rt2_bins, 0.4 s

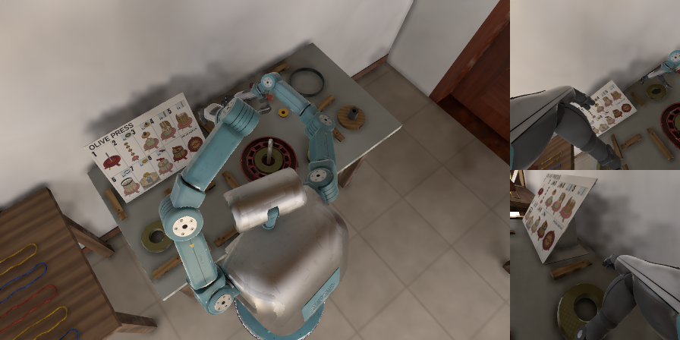R 644 -345 816, -16 40 -90, 92 39 2, 96, tips 15 -36 107, 21 129 107, 4 130 108. L 405 -63 1262, 0 0 -100, -100 0 0, 96, tips 15 12 123, 21 -106 124, 4 -106 125. Base. Camera -36 246 2107, 30 -31 -90, -70 -71 1

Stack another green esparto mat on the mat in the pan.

0 129 128 127 128 128 128 0 128 128 128 128 128 128 128 128 128 128 128 128 128 128 128 0 128 128 128 128 128 128 128 128 128 128 128 128
